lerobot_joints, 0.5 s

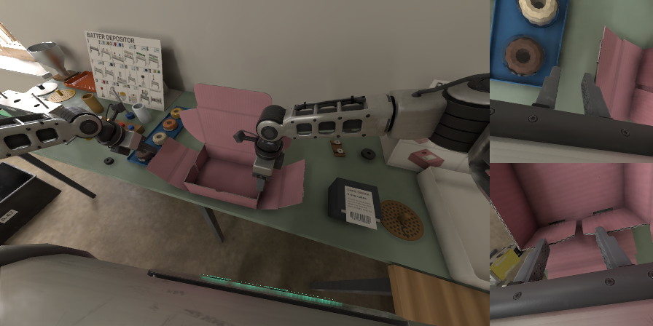R joints 85 13 -109 93 87 -70 -1, 389 -1 87, -5 1 -100, 99 -14 -5, 64. L joints 48 81 -72 101 79 -42 13, 443 403 90, 42 -16 -89, -16 -98 10, 30. Torso joints 472. Base. Head 9 54. Camera 110 11 536, 59 9 -81, 15 -99 0
{"right_j1.pos": 85.0, "right_j2.pos": 12.7, "right_j3.pos": -108.9, "right_j4.pos": 92.7, "right_j5.pos": 86.8, "right_j6.pos": -70.1, "right_j7.pos": -1.0, "right_grip.pos": 58, "left_j1.pos": 47.6, "left_j2.pos": 81.1, "left_j3.pos": -71.6, "left_j4.pos": 101.0, "left_j5.pos": 78.9, "left_j6.pos": -41.6, "left_j7.pos": 12.8, "left_grip.pos": 27, "t1.pos": 471.8, "forward.pos": 0.0, "left.pos": 0.0, "turn_left.pos": 0.0, "pan.pos": 8.9, "tilt.pos": 53.8}

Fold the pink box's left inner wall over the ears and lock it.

{"right_j1.pos": 83.6, "right_j2.pos": 12.3, "right_j3.pos": -109.8, "right_j4.pos": 91.6, "right_j5.pos": 86.2, "right_j6.pos": -69.3, "right_j7.pos": -1.5, "right_grip.pos": 60, "left_j1.pos": 55.5, "left_j2.pos": 79.8, "left_j3.pos": -74.8, "left_j4.pos": 114.3, "left_j5.pos": 62.7, "left_j6.pos": -52.8, "left_j7.pos": 35.4, "left_grip.pos": 35, "t1.pos": 471.8, "forward.pos": 0.0, "left.pos": 0.0, "turn_left.pos": 0.0, "pan.pos": 8.8, "tilt.pos": 53.8}
